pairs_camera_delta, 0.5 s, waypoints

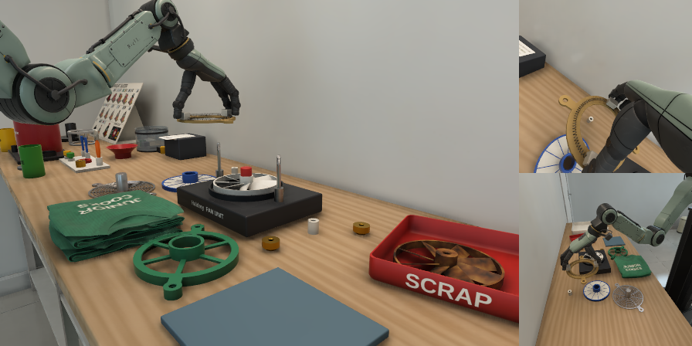R -144 -160 997, 2 97 25, 76 -17 62, 115, tips 20 -26 140, 27 139 141, 5 138 144, -16 130 143. Base. Camera 269, -2 -97 -24

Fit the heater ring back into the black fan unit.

position x=+52 y=+28 z=-112 rotation rx=-0.4 ry=+0.0 rz=+0.2 thumb thumb_x=-1 thumb_y=+13 thumb_z=+4 index index_x=-1 index_y=-14 index_z=+6 middle middle_x=+0 middle_y=-11 middle_z=+2 ring ring_x=+0 ring_y=+0 ring_z=+0 | base forward=+0 left=+0 turn_left=+0.0
